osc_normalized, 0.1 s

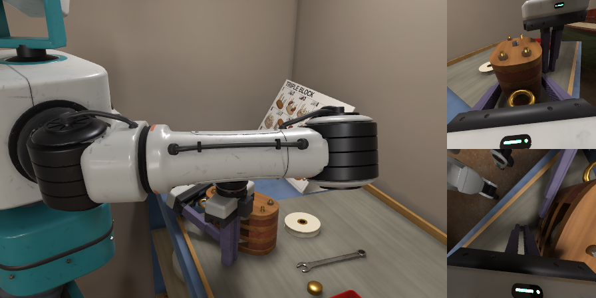R 367 -142 23, 0 0 -100, 94 35 0, 12. L 438 -59 34, 25 -92 -31, -96 -26 0, 98. Base. Camera -59 -652 552, 58 72 -38, 79 -62 1

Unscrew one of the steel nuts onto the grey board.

[0.000, 0.000, 0.000, 0.000, 0.000, 0.000, 0.58, 0.000, 0.000, 0.000, 0.000, 0.000, 0.000, -0.38, 0.000, 0.000, 0.000]
